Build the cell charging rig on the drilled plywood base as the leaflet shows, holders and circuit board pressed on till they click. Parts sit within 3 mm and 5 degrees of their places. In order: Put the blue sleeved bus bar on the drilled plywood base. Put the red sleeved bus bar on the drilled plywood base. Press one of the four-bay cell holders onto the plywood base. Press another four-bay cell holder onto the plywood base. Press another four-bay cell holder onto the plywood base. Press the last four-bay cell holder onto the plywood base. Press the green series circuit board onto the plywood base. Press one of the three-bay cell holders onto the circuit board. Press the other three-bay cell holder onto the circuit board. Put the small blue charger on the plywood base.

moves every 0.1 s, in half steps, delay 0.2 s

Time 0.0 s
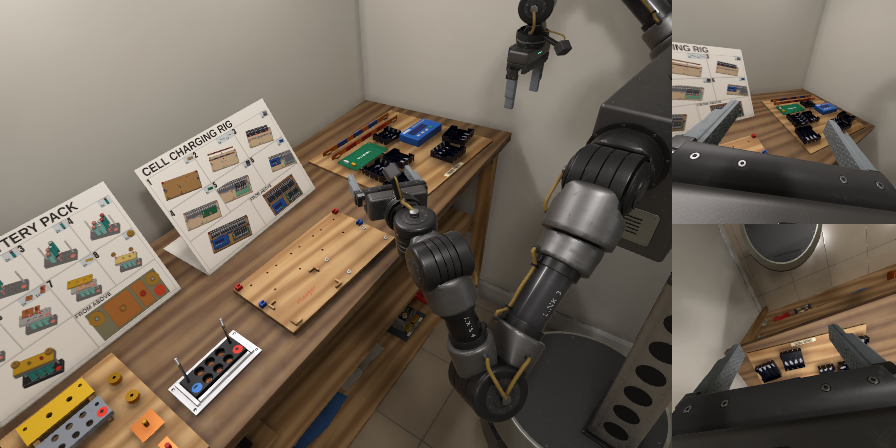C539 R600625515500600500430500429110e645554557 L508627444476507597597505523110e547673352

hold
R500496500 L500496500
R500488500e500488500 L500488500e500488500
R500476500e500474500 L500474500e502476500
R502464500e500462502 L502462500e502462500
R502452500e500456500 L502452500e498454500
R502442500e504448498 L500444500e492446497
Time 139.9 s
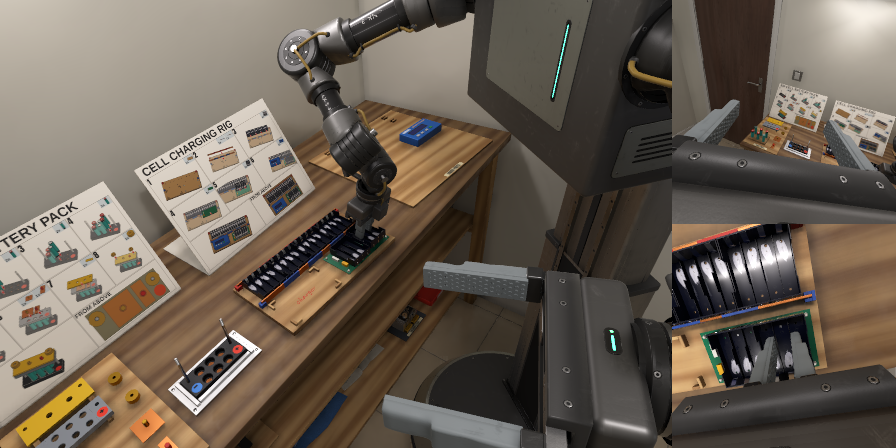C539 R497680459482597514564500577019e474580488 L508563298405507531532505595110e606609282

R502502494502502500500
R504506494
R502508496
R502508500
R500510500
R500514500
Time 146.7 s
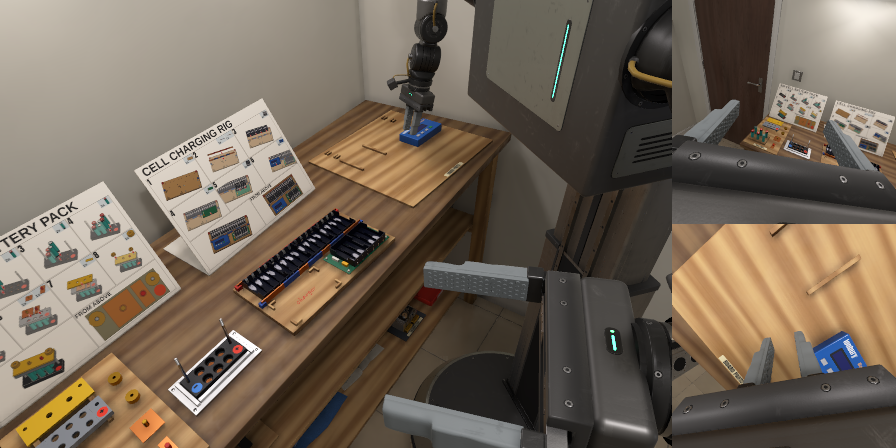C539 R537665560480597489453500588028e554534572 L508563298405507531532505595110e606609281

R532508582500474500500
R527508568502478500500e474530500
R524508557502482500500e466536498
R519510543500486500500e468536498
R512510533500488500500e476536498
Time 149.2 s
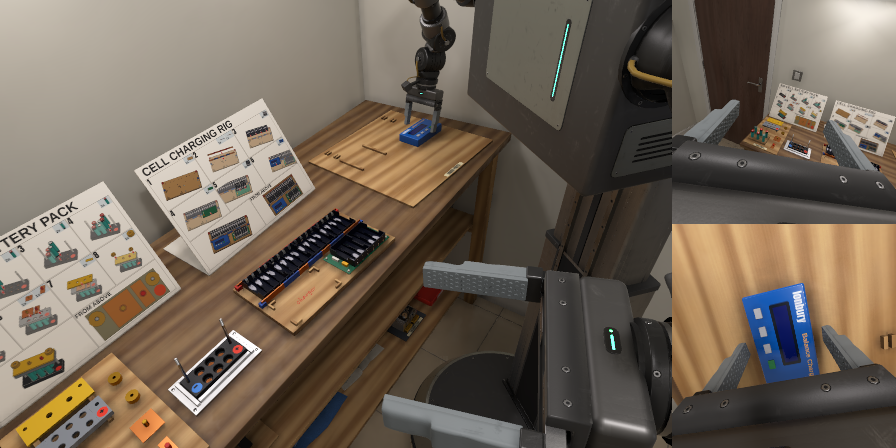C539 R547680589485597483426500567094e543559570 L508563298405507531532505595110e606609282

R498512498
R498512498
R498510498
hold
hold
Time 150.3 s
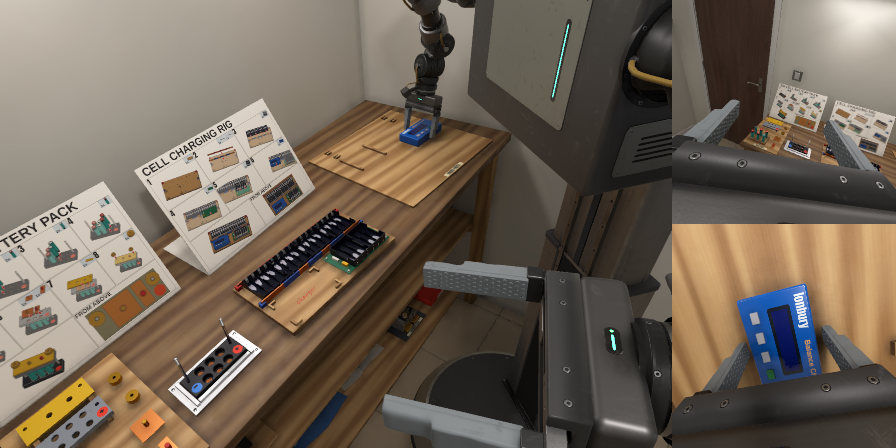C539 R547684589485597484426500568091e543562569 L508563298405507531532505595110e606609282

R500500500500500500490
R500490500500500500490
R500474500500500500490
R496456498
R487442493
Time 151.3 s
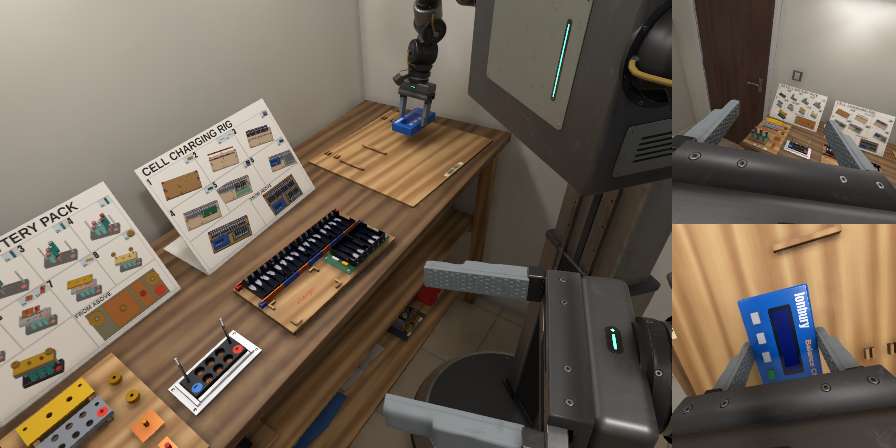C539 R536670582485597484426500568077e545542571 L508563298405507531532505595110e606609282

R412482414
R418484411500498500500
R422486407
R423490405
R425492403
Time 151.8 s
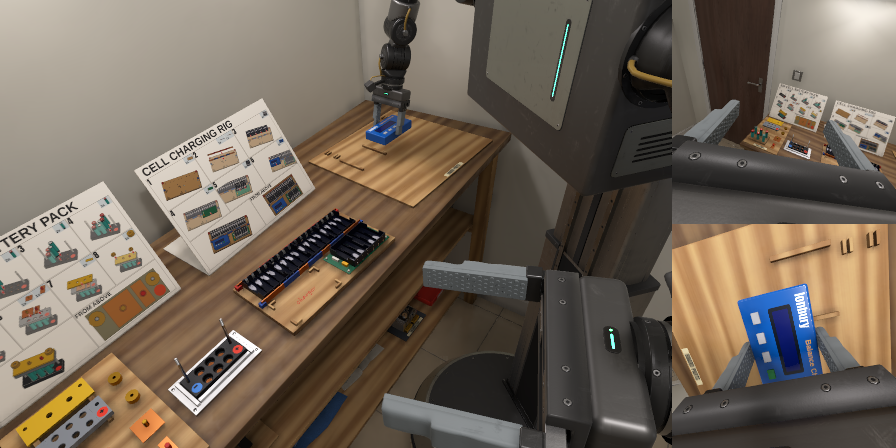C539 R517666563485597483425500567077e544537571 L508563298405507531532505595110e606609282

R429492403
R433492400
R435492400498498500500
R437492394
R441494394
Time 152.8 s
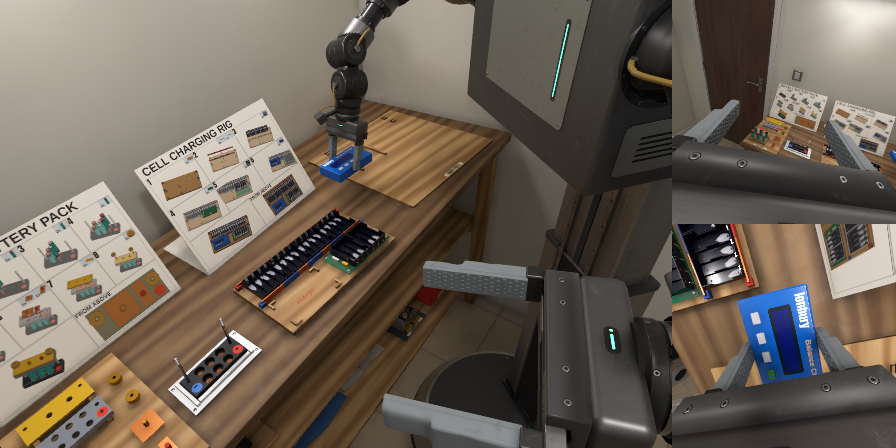C539 R485663511485597482425501566077e529561566 L508563298405507531532505595110e606609282

R456498387
R458498385
R462498386
R464498384
R466498382
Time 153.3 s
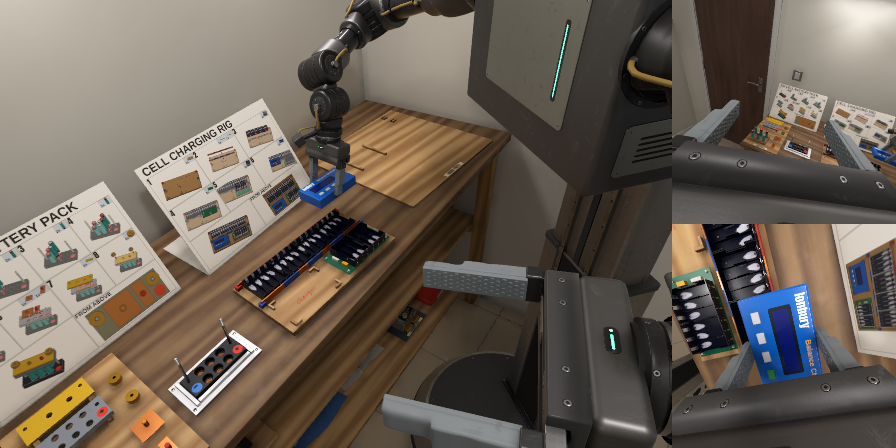C539 R473663483485597482424500565077e510577551 L508563298405507531532505595110e606609282

R468500382e421524395
R474502383502498500500e423508395
R476502383500498500500e424494391
R480502381e436498388
R482504381
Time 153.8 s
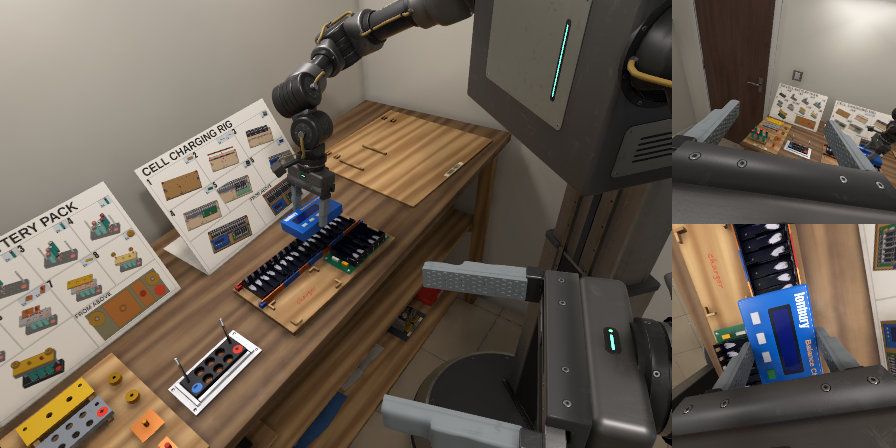C539 R465663454485597483424500565077e491586527 L508563298405507531532505595110e606609282

R486506387
R491510396
R494512412
R499514428
R500516446
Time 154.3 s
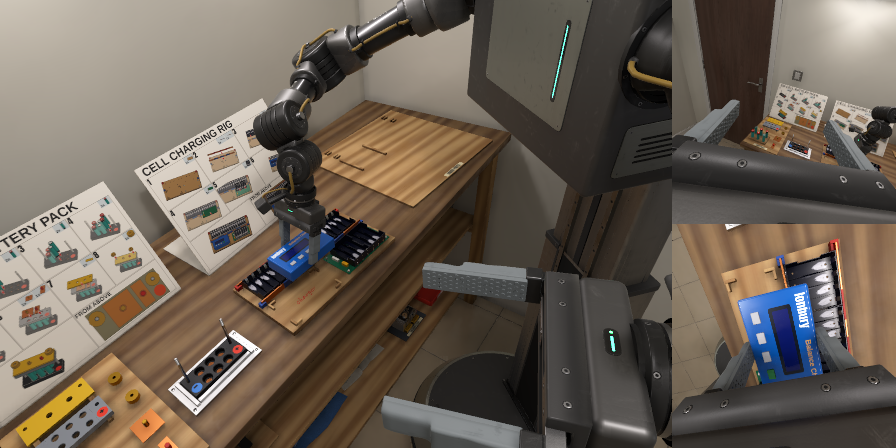C539 R461666426486597482424500565077e479588500 L508563297405507531532505595110e606609282

R501518462500498500500
R502522476
R503522488
R502518496
hold
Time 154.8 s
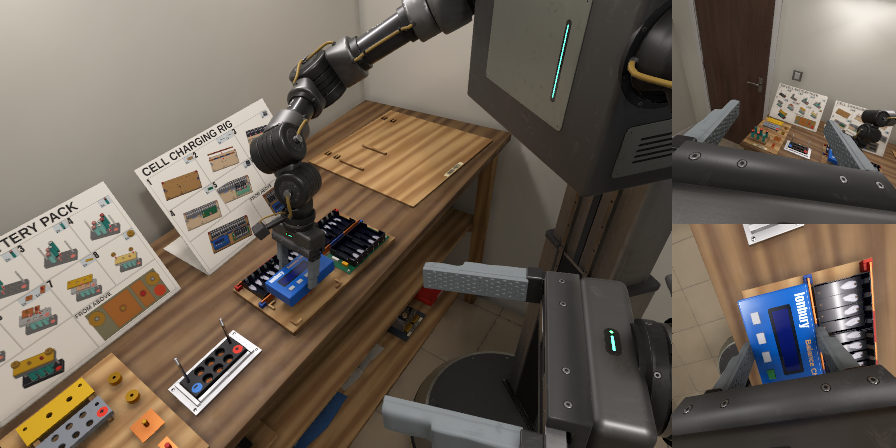C539 R461672414486597482423500564077e479592486 L508563298405507531532505595110e606609282

R500500500
hold
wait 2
R504502502504500502500
R506506504506498502500
R504512502512498503500
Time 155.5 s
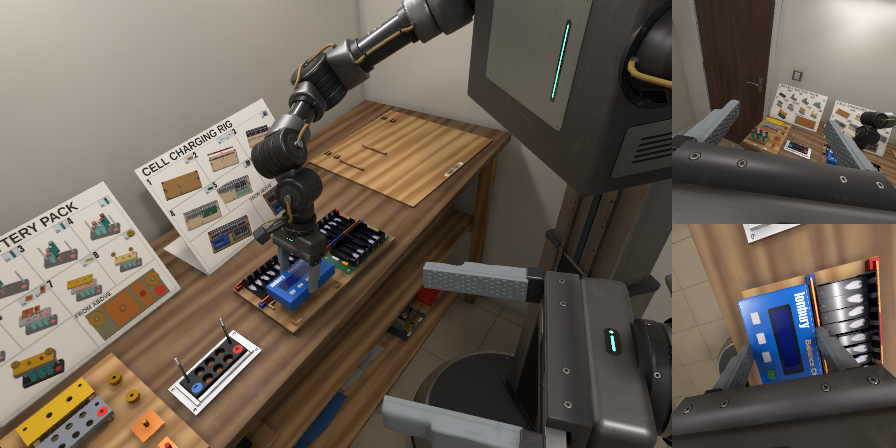C539 R461673414485597483423500564077e479592485 L508563298405507531532505595110e606609282

R502514500516498505500
R502516498515498507500
R500516498513498507500
R500516500
R502512498
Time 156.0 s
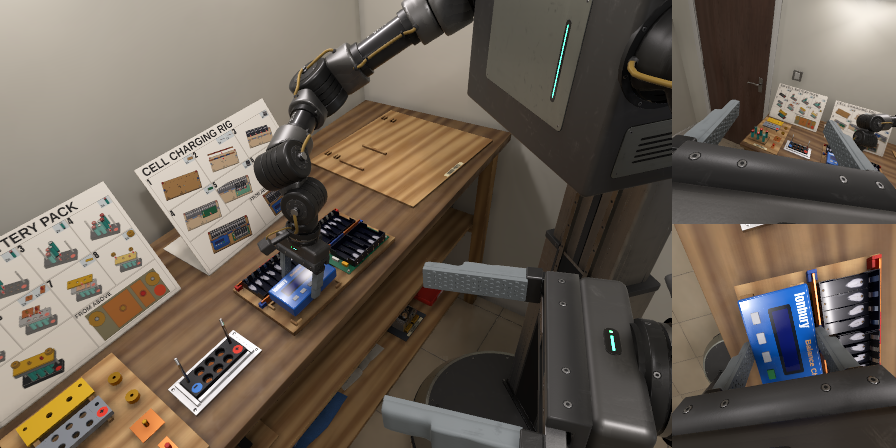C539 R462677414481598493422489562077e479593478 L508563297405507531532505595110e606609282

R502506494
R503502488
R501502490494500504500
R504504496490502507500
R506502496490502507500
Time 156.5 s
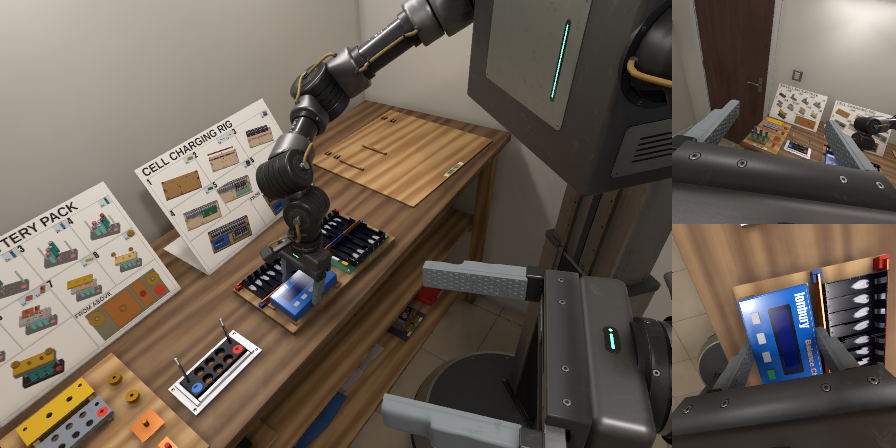C539 R462679413480598495422488562077e480594475 L508563298405507531532505595110e606609282

R506500498494504500500
R504504500491502491500
R502508500485502481500
R500510502487502485500
R500508502
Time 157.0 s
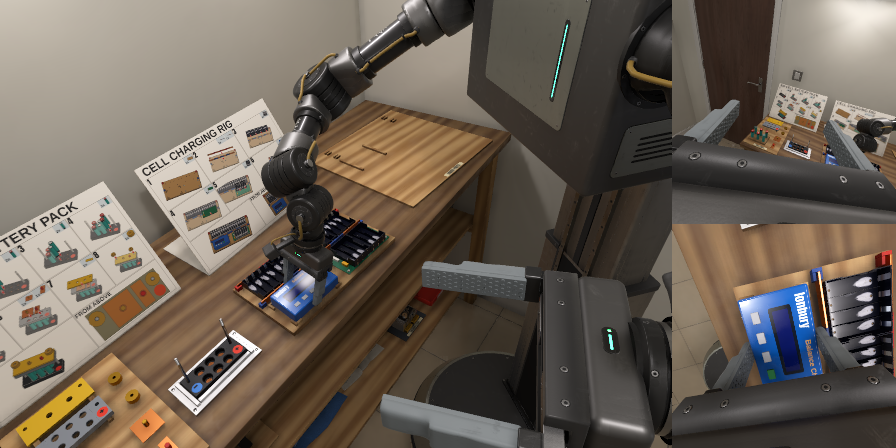C539 R462680413481597488423493564077e481596480 L508563298405507531532505595110e606609282

R500504502498500500500
R500502502500500500500
hold
hold
hold
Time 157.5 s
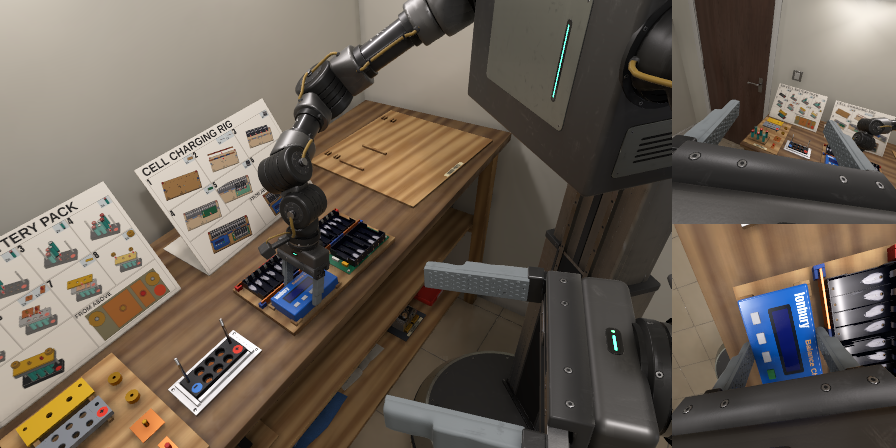C539 R462682413486597483423500564077e481596484 L508563297405507531532505595110e607609282

R500498502
hold
hold
hold
R500500500500500500510
R500500500500500500506
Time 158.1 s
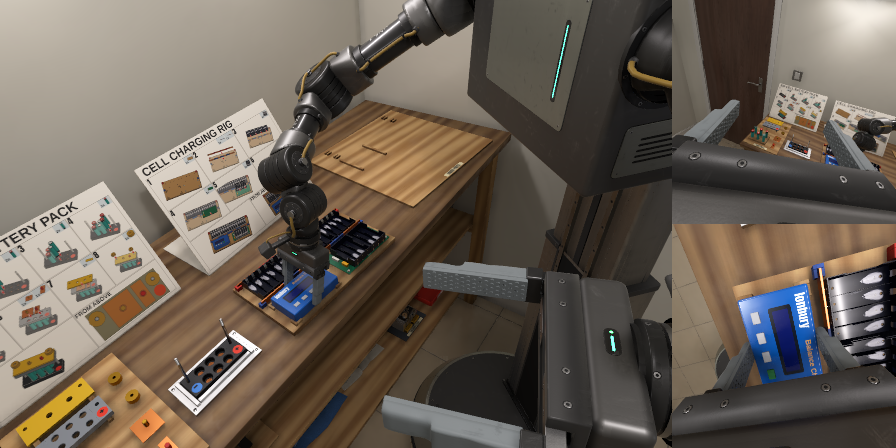C539 R462682414486597483423500564077e481596484 L508563298405507531532505595110e606609282

hold
hold
R500496500
R500484500
R500468502
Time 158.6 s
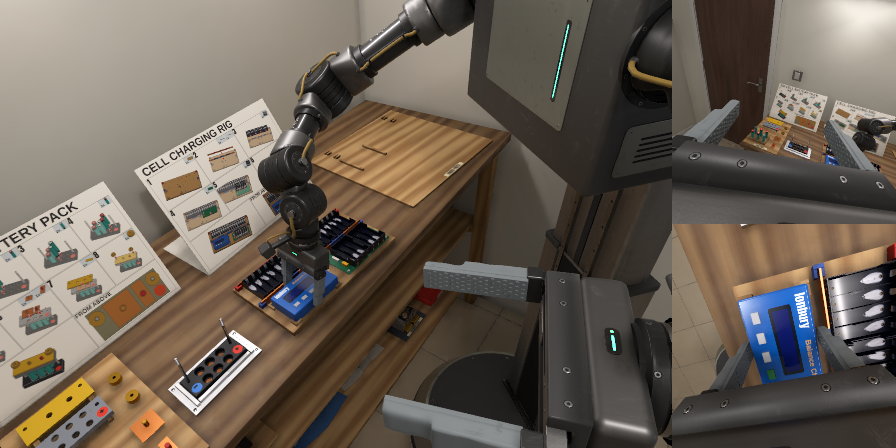C539 R462682414486597483423500564083e481596484 L508563298405507531532505595110e606609282

R502452504
R506440506
R509434509e479458509
R509434511e472442508
R509442511e472438506
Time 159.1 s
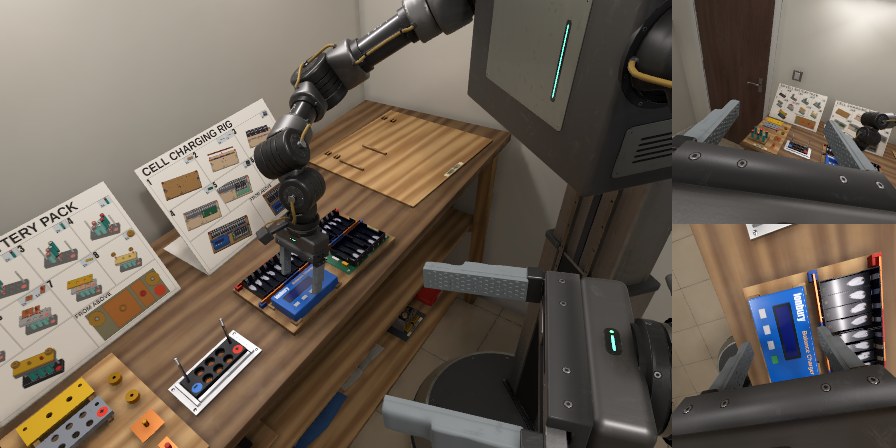C539 R463671414485597483423500564083e479592486 L508563298405507531532505595110e606609282

R509450509e476442504
R507460508e480448501
R504466506e482450501
R504474506e486458501
R504480504
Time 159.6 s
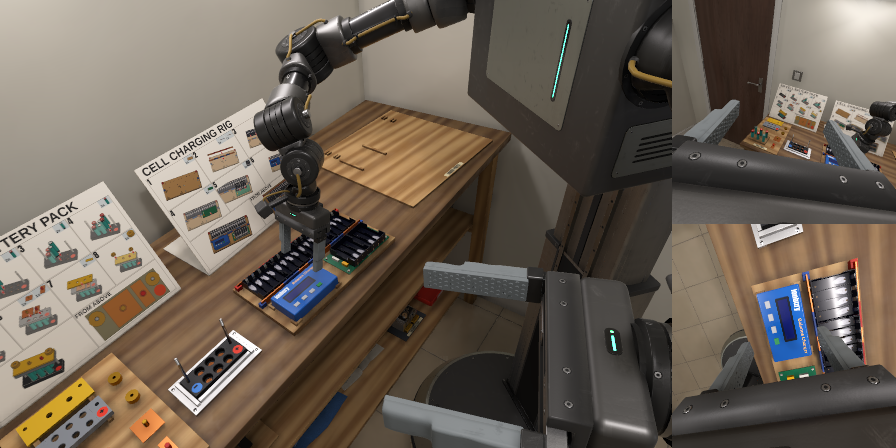C539 R465658417485597483423500564083e473578488 L508563298405507531532505595110e606609282

hold
R500496502
hold
hold
hold
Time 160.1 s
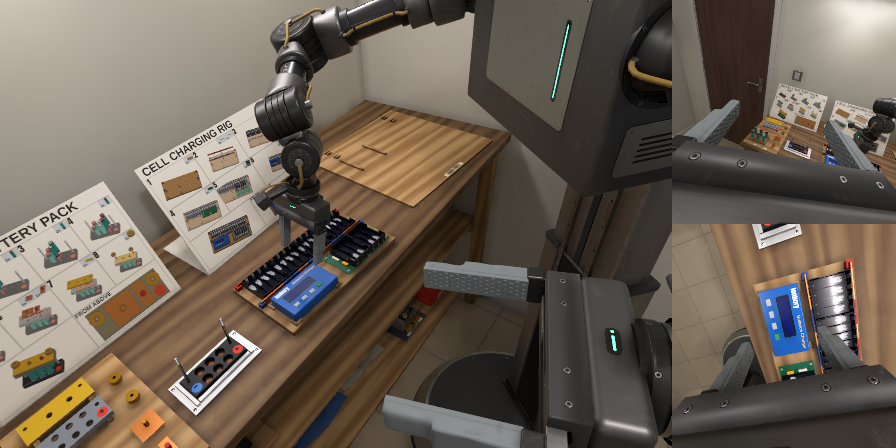C539 R465655417486597483423500564083e471572488 L508563298405507531532505595110e606609282

hold
hold
hold
hold
hold
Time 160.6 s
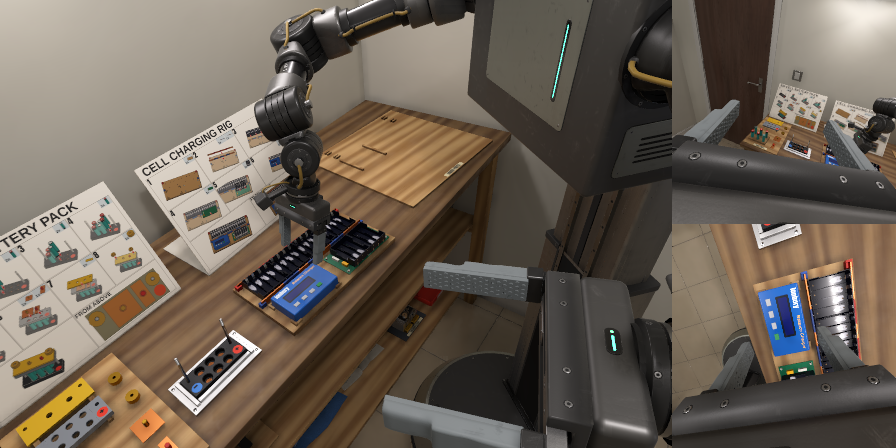C539 R465655417486597483423500564083e471572488 L508563298405507531532505595110e606609282

hold
hold
hold
hold
hold
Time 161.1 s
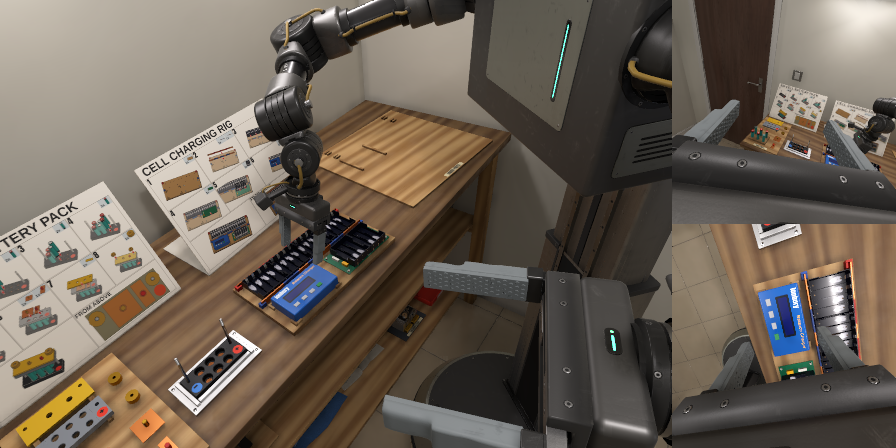C539 R465655417486597483423500564083e471573488 L508563298405507531532505595110e606609282

done
